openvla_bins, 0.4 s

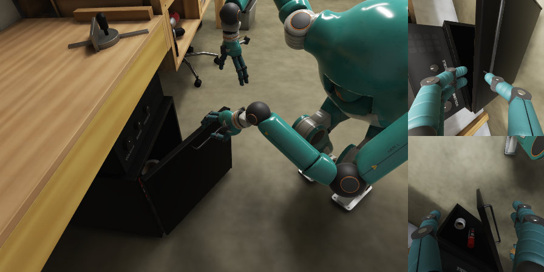R 114 -254 1075, 10 70 71, 56 54 -62, 126, tips 0 -75 146, 12 74 147, -12 74 147. L 23 -23 961, -58 18 80, 55 81 22, 32, tips 0 25 146, 12 -24 147, -12 -24 147. Camera 1175, -10 -71 -70

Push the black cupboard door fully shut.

127 149 147 129 130 126 255 128 128 128 128 128 128 128 128 128 130 145 145 128 128 128 63 128 128 128 128 128 128 128 128 128
